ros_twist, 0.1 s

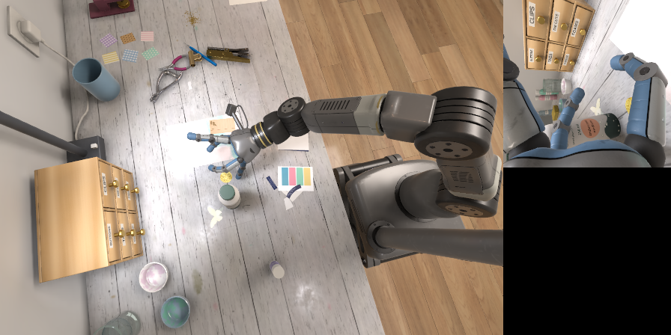R 227 554 854, -15 90 -40, -39 -42 -82, 126, tips 0 -102 102, 44 0 123, 0 98 106, -14 0 123. Camera 61 505 1447, 21 -7 -97, -23 -97 2

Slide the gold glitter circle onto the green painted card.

twist: {linear: {x: 0.021, y: 0.097, z: 0.000}, angular: {x: 0.08, y: 0.05, z: -0.10}}
gripper: {position: 0.126}
thumb: {thumb_x: 0.000, thumb_y: 0.000, thumb_z: 0.000}
index: {index_x: 0.000, index_y: 0.000, index_z: 0.000}
middle: {middle_x: 0.000, middle_y: 0.000, middle_z: 0.000}
ring: {ring_x: 0.000, ring_y: 0.000, ring_z: 0.000}
